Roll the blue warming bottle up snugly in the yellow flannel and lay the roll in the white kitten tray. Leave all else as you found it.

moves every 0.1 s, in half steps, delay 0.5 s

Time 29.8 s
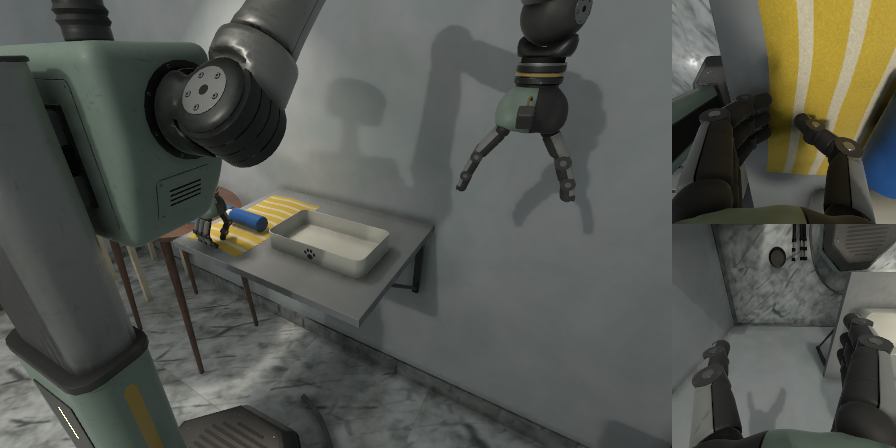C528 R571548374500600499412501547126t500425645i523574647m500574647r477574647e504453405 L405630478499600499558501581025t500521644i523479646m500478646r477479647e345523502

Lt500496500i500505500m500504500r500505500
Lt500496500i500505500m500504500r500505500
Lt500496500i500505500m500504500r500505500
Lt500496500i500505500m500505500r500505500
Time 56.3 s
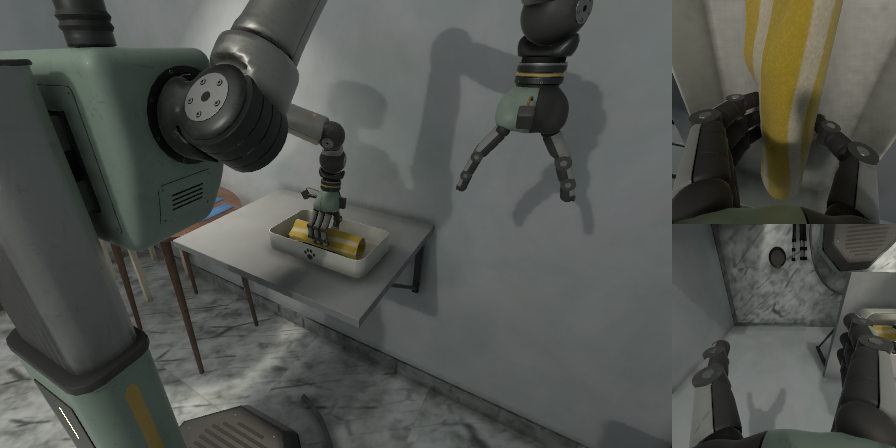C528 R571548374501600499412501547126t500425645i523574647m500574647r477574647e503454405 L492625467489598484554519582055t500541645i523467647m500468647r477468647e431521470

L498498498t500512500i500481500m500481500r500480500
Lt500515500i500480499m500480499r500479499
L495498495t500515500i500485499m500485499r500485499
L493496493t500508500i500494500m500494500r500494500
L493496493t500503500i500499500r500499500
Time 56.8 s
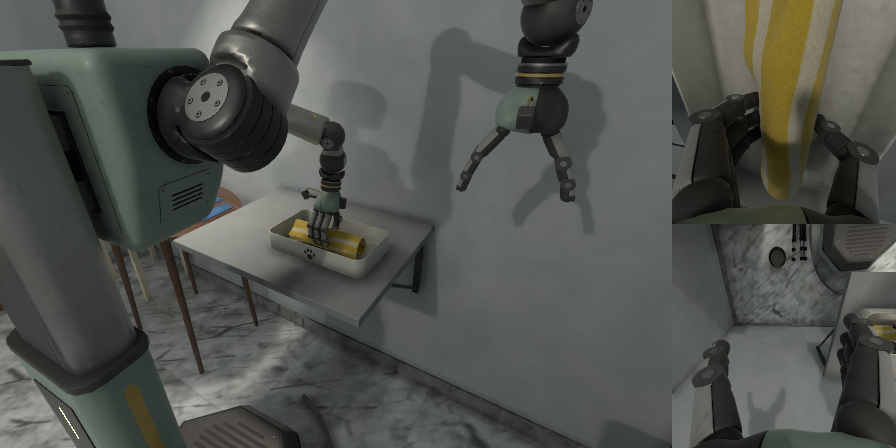C528 R571548374500600499412501547126t500425645i523574647m500574647r477574647e503454405 L492625467489598484554519582056t500541645i523466647m500467647r477467647e432521470

L493494493
L495476495
L495452497
L496430499
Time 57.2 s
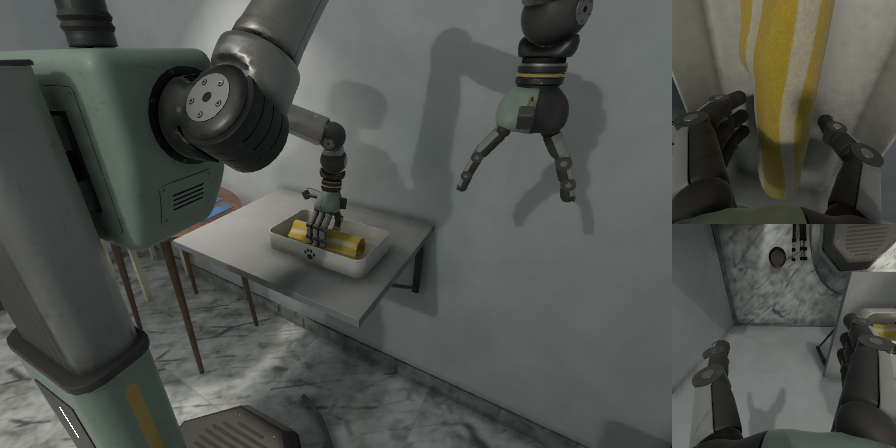C528 R571548374500600499412501547126t500425645i523574647m500574647r477574647e503454405 L492625467489598484554519582086t500552645i523448646m500449646r477448647e431521470

L493420497
L485412497504500497500
L471410495507500495500
L454414495515502491500
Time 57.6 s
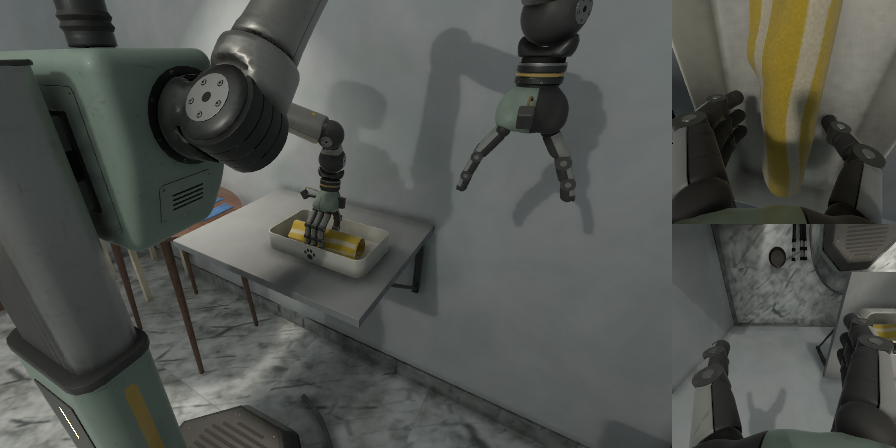C528 R571548374500600499412501547126t500425645i523574647m500574647r477574647e503454405 L491622465489598484554519582090t500555645i523447647m500447647r477447647e430517472

L440422493518504488500e428422538
L436428494518504486500e428424530
L438438494516502489500
L452454493513502491500
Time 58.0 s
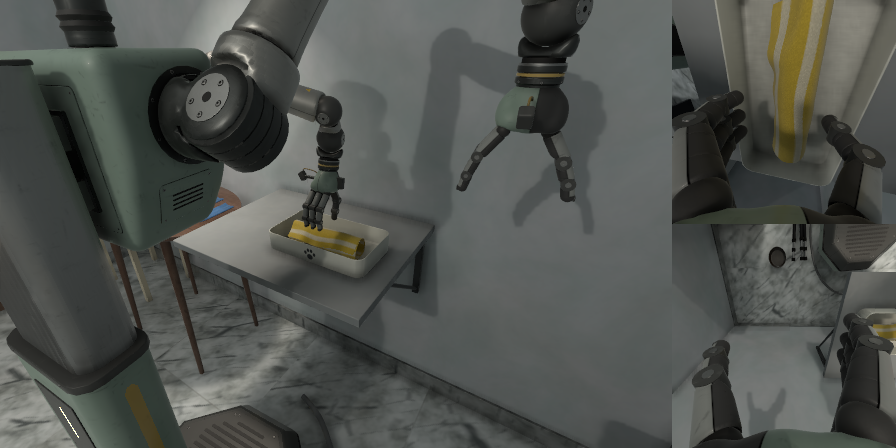C528 R571548374500600499412501547126t500425645i523574647m500574647r477574647e503454405 L490605465491599487554516582090t500555645i523447646m500447647r477447647e423505477

L469468496509502494500
L485484497
hold
L496498499
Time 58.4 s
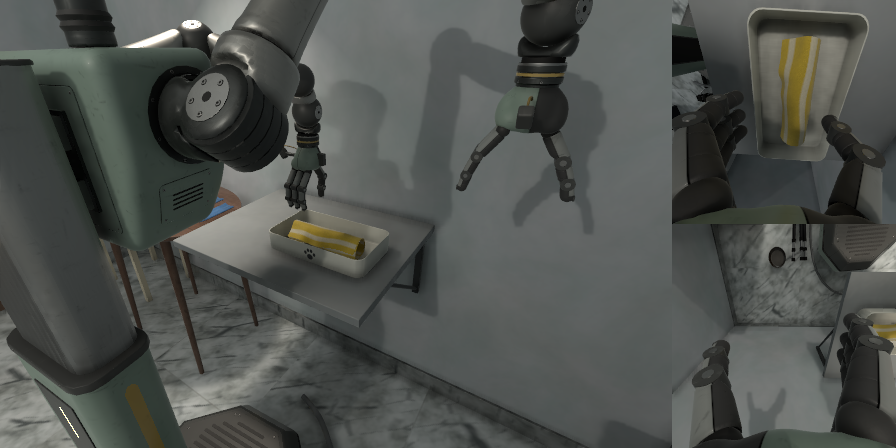C528 R571548374500600499412501547126t500425645i523574647m500574647r477574647e503454405 L478588465500600500557500582090t500555645i523447646m500447647r477447647e408489484

hold
hold
hold
hold
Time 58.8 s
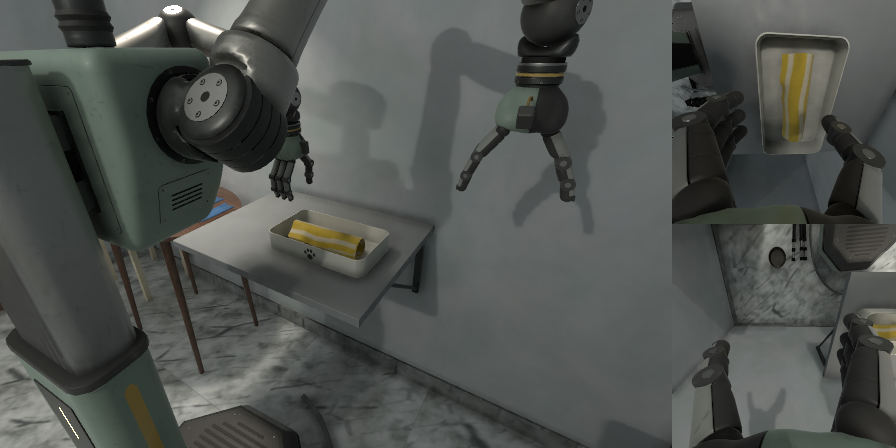C528 R571548374500600499412501547126t500425645i523574647m500574647r477574647e503454405 L473583465504600506557493582090t500555645i523447646m500447647r477447647e403486486

L496500501
hold
L496498499
hold
L496498499502500500500
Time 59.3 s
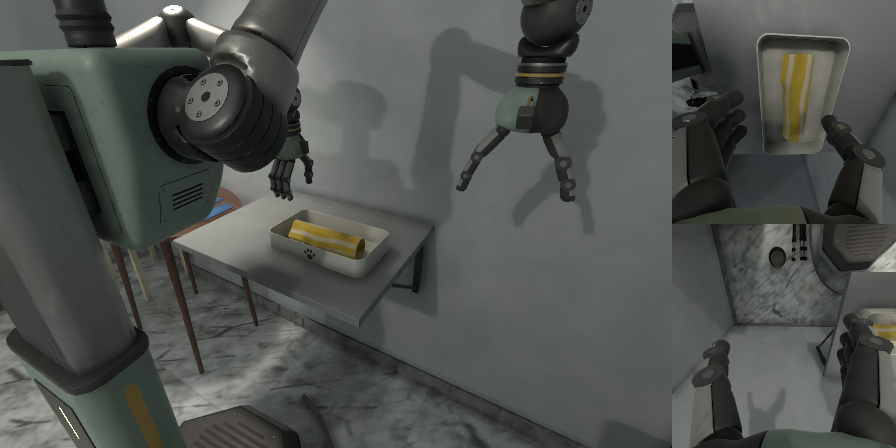C528 R571548374500600499412501547126t500425645i523574647m500574647r477574647e503454405 L472583465504600505557493582090t500555645i523447646m500447647r477447647e403486486

hold
hold
hold
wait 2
L498498498
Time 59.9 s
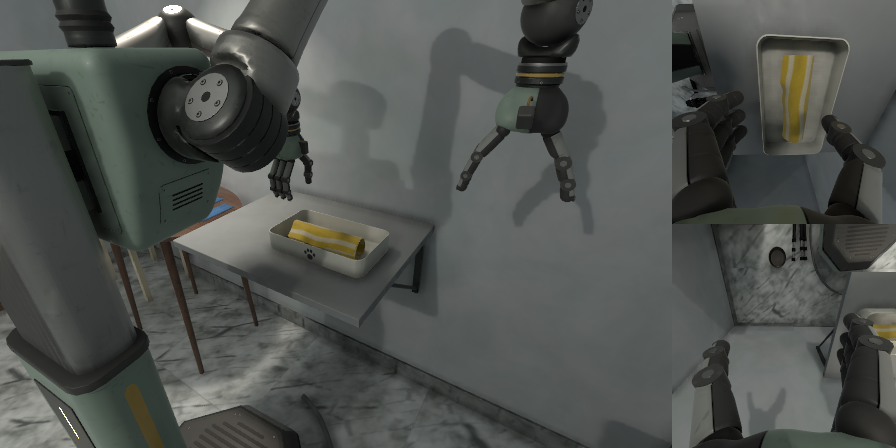C528 R571548374500600499412501547126t500425645i523574647m500574647r477574647e503454405 L472583465504600506557493582090t500555645i523447646m500447647r477447647e403486486

hold
hold
hold
hold
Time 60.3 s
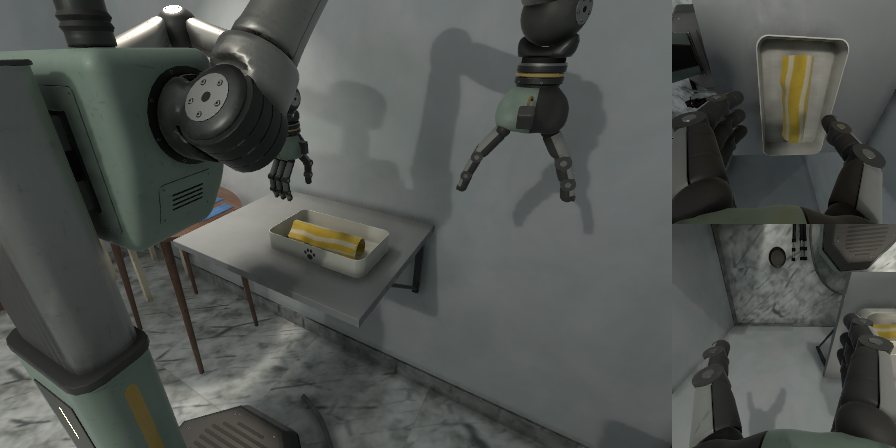C528 R571548374500600499412501547126t500425645i523574647m500574647r477574647e503454405 L472583465504600506557493582090t500555645i523447646m500447647r477447647e403486486

hold
hold
hold
hold
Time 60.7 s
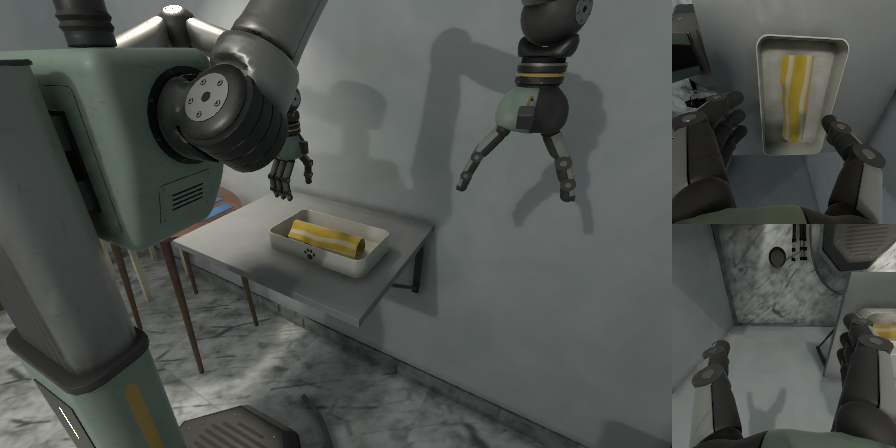C528 R571548374500600499412501547126t500425645i523574647m500574647r477574647e503454405 L472583465504600506557493582090t500555645i523447646m500447647r477447647e403486486

done
